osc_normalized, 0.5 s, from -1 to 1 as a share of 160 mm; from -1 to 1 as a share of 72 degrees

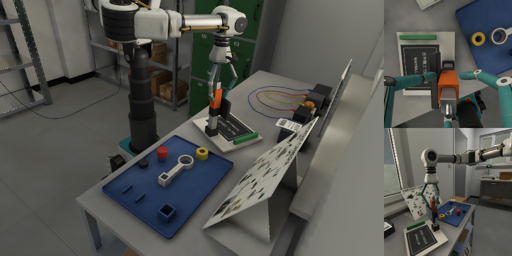R 509 -25 950, 2 -1 -100, -78 -63 -1, 49, tips 0 -31 199, 27 16 199, -27 15 199. Base. Camera 995 -804 1407, -50 65 -56, 77 64 6

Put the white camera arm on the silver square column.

[0.002, -0.019, 0.641, 0.001, 0.003, 0.000, 0.40, 0.000, -0.012, 0.006, 0.004, 0.005, 0.006, -0.012, 0.007, 0.006, 0.000, 0.000, 0.000]
